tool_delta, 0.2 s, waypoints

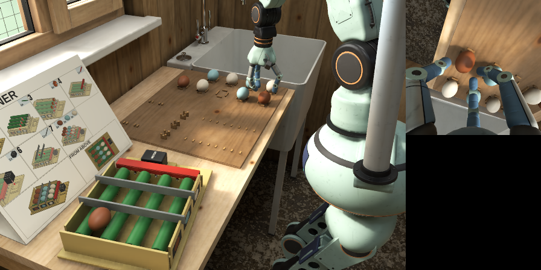R 198 579 1204, 0 100 0, -91 0 42, 40, tips 0 -54 146, 13 8 147, -13 8 146. Base. Camera 650, 0 55 84, 100 0 0

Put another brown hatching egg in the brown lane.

R500500515500500500501t500500500i500500500m501501500
